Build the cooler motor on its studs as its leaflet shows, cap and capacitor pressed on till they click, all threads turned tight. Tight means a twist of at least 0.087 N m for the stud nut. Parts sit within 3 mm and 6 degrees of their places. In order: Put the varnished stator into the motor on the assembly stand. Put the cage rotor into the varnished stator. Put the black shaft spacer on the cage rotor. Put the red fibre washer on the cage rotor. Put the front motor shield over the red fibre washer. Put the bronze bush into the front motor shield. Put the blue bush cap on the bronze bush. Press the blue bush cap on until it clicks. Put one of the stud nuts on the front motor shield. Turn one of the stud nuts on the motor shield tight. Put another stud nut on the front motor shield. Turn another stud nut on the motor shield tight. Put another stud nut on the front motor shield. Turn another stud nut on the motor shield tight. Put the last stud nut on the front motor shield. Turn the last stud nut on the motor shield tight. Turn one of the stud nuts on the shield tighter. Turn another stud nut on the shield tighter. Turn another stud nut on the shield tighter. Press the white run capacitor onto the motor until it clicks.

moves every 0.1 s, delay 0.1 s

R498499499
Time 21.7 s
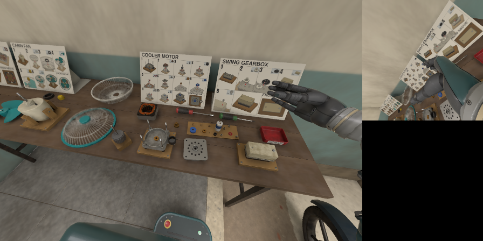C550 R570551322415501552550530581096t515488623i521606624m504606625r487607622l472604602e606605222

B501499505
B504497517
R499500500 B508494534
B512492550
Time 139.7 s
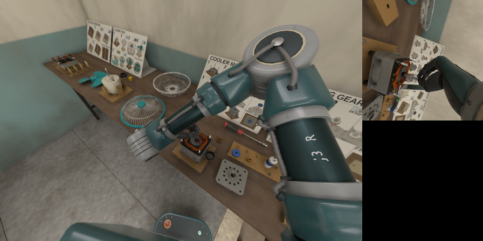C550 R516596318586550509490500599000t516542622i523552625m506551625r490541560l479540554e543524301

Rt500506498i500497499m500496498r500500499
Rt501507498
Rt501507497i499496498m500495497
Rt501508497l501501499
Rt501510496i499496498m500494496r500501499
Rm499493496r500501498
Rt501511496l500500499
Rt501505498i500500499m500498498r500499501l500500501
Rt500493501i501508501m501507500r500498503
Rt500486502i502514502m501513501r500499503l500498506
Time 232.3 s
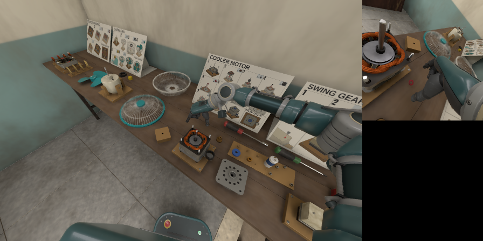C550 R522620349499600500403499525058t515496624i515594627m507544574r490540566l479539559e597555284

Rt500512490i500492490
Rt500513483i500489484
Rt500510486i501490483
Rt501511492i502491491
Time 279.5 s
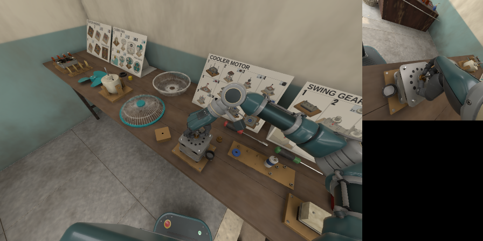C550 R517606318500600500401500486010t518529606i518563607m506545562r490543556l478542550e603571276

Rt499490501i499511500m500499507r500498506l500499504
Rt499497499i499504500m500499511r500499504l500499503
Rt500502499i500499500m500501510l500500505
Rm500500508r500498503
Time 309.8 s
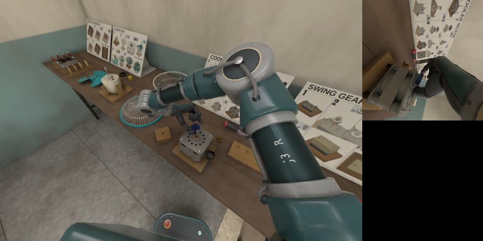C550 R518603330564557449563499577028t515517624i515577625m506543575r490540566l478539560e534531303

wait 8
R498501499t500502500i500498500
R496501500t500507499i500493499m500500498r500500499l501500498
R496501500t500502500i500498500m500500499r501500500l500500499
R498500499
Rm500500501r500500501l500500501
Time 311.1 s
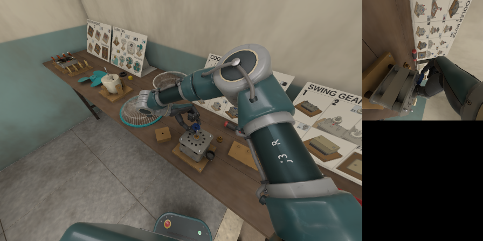C550 R517603331564557449563499577022t515521624i515572625m506543573r490540566l479539559e532532303

hold
Rt500502500i500497500
Rt500505500i500495500
hold
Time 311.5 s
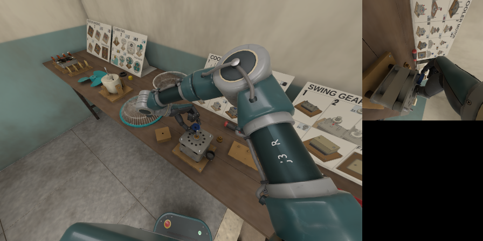C550 R517603330564557449563499577023t515520624i515573626m506543574r490540566l479539560e532532303

Rt500505500i500495500
Rt500503499i500495499r500500499l500500499
Rt501508498i501491498m500500497r500500497l500500498
Rt501512497i502487496l501500497
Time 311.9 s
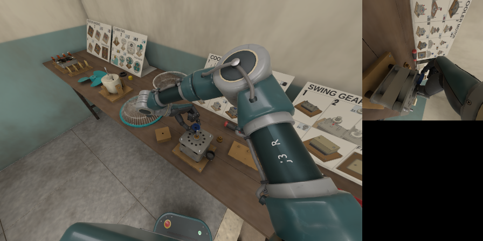C550 R517603330564557449563499577020t515522624i515571626m506543574r490540566l478539559e532531303

Rt501513497i501488497m500500497r500500497
Rt501513497i501488497m500500497r500500497l501501497
Rm500500497r500500497
Rm500500497r500500497l500500498
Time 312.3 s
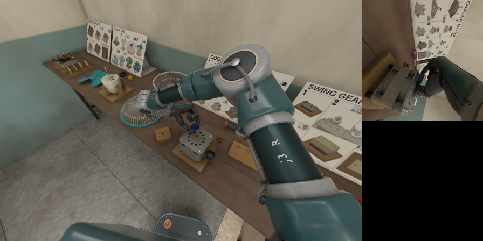C550 R517603330564557449563499577018t515523624i515570625m506543570r490540562l479540556e532531303

Rm500500497r500500497l500500498
R499497499
R499495500m500500497r500501497l500501498
R499492500e497493498
R498491500e496491497
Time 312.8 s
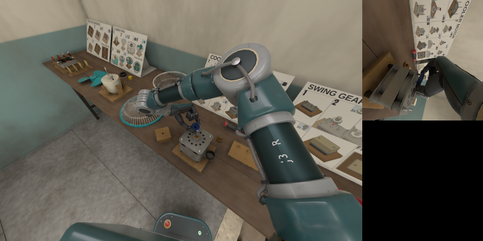C550 R517602331564557449563499577018t515523624i515570625m506543566r490540558l479540553e532531303

R498490500m500501498r500501499l500501498e496491497
R498490501
hold
R499497499r499502499
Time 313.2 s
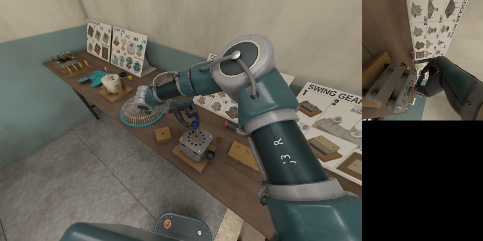C550 R517598331564557449563499577019t515523624i515570625m506544563r490541557l478542551e531527302

hold
hold
hold
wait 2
R497489502501500502500
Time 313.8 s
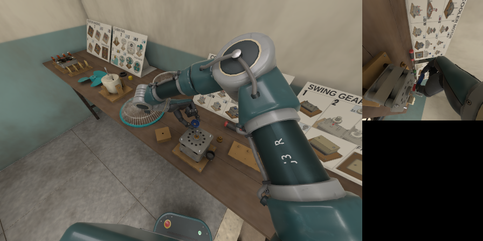C550 R516598331564557449563499577019t515523624i515570625m506544563r490543556l478542551e531527302

R494477504503499505500
R493472506505497511500e519483496
R494473508506495517500e533489499
R496479510506492521500e545498500
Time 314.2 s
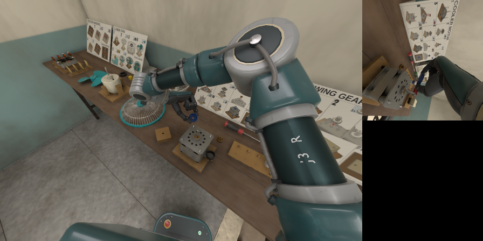C550 R514591333560564453562501579019t515523624i515570625m506544563r490543556l478542551e535522300

R498485510506490523500e548502499
R498489509507488523500e548505497
R498490509508487522500
R498493509508486522500
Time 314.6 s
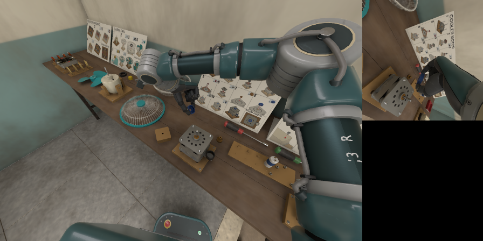C550 R512584339539587469545511589019t515523624i515570625m506544563r490543556l478542550e554522299

R498494509507486522500
R498497509507486522500
R497501511506486523500
R497504512504485523500e541522487
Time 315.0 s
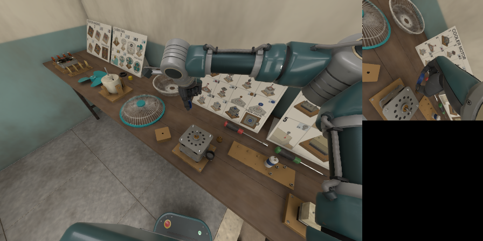C550 R510583344514598485521512597019t515523624i515570625m506544563r490543556l478542550e572525295

R497508513503485524500
R497512514501486524500
R497516514499486524500
R497520515497486524500
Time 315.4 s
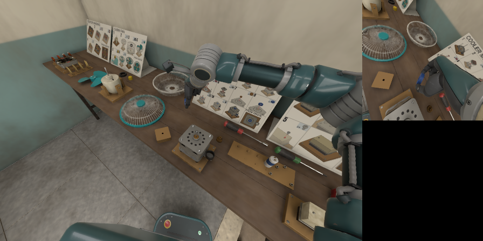C550 R508586350483598488496512599019t515523624i515570625m506544563r490543556l478542550e588536290

R497523515496487524500
R497527515495488524500
R498530515495489525500
R498535514496492524500
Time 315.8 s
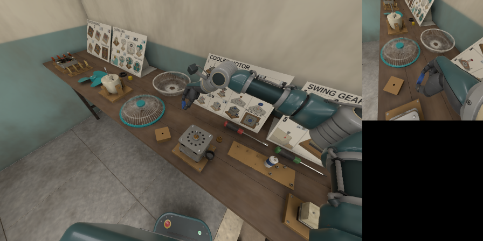C550 R506595355458588478475512596019t515523624i515570625m506544563r490543556l478542550e594554287

R498538511497494521500e493547495
R498538505497496515500e491540495
R499535502497499510500e490534496
R499534500497500508500e490530495
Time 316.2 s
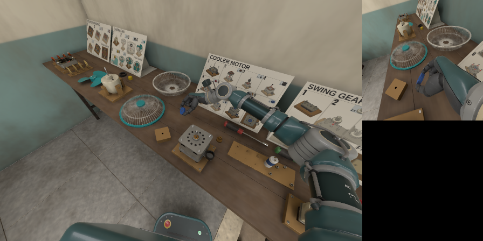C550 R505611360436569467462508592019t515523624i515570625m506544563r490543556l478542550e592574285

R499533500497500507500
R499528499497500505500
R499521499498500504500
R500513499
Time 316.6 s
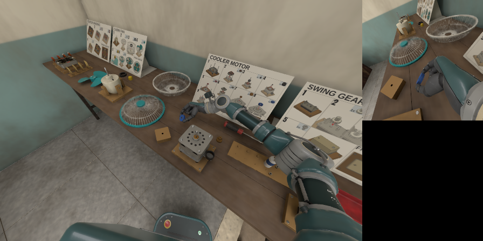C550 R505624360430561464461509592019t515523624i515570625m506544563r490543556l478542550e588585283

R499508499
hold
R499501500500500500500
hold
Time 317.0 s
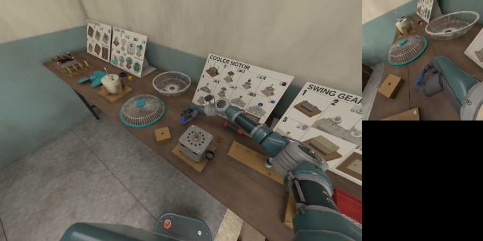C550 R505627360429560464461508592019t515523624i515570625m506544563r490543556l478542550e586588282

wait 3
R498499499
Rt500513497m500501500
R498499499
hold
hold
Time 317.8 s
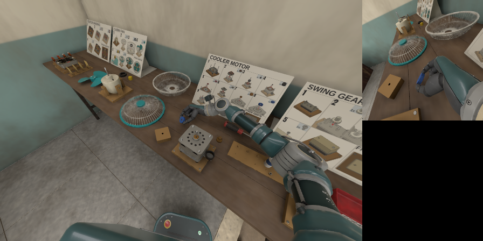C550 R505627360429560464461508592019t515523624i515570625m506545563r490543556l478542550e586588282

hold
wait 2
R499504499
R499508499
R499509499
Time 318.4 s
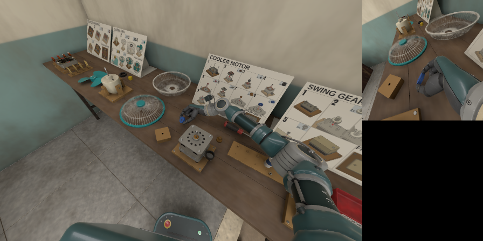C550 R505628360429560464461508592019t514523624i515570625m506545563r490543556l478542550e586589282

R499507499
R499506499
R499504499
R500503500
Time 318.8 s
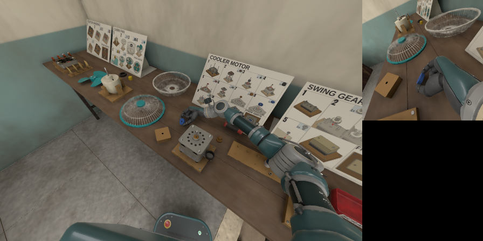C550 R505631360429560464461508592019t514523624i515570625m506545563r490543556l478542550e585591282

R501502500
R501501500
R501500500
R501501500
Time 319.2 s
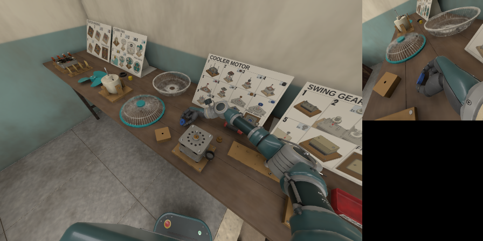C550 R506633360429560464461508592019t514523624i515570625m506545563r490543556l478542550e585591282

R501501500
R501501500
hold
Rt502513498
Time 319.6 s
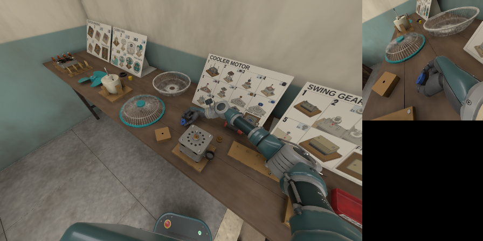C550 R507633361429560464461508592019t514523624i515570625m506545563r490543556l478542550e584591282

hold
hold
hold
hold
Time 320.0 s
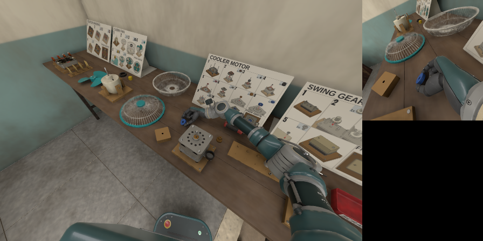C550 R507633361429560464461508592019t515523624i515569625m506545563r490543556l478542550e584591282

hold
R499499499502500496500
R499499499505500492500
R499499499507499489500
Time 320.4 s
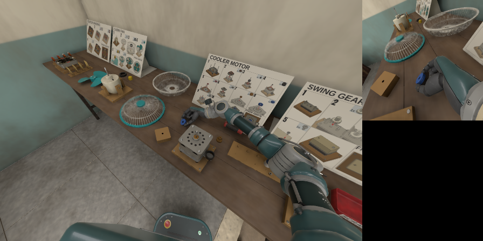C550 R507633361431563465461508592019t515523624i515569625m506545563r490543556l478542550e585591282

R499500499507499488500e506483506
R499500499507499487500
R499500499506499488500
R498500499504499493500
